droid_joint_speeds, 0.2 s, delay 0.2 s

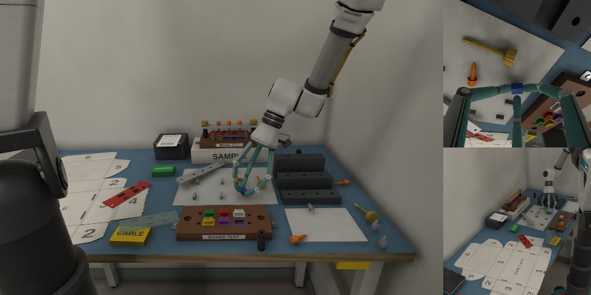R joints 62 105 -127 100 -46 36 -11, 147 -464 25, 3 45 -89, -80 55 24, 18, tips 0 -18 199, 15 9 199, -10 5 198. Torso joints 526. Base. Camera -373 -130 435, 81 -42 -41, -48 -88 -4

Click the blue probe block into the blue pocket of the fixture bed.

[-0.04, -0.03, 0.00, -0.01, 0.06, -0.04, -0.04, 0.98, 0.000, 0.000, 0.000, 0.000, 0.000, 0.000, 0.000, 0.000, 0.000, 0.002, 0.000, 0.000, 0.00]
